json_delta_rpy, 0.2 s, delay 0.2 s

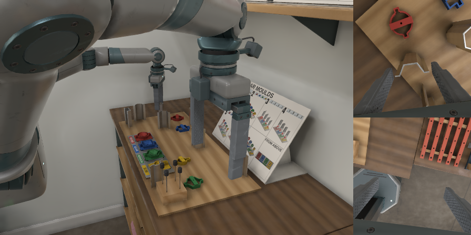R 455 -361 342, 0 0 -100, 0 -100 0, 128. L 681 538 93, 0 0 -100, -56 -83 0, 75. Base. Camera 187 -776 638, 38 83 -41, 91 -42 -2

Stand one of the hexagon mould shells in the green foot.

{"left": {"position": {"x": 0.1, "y": 0.0, "z": 1.4}, "grip": 0.41}}
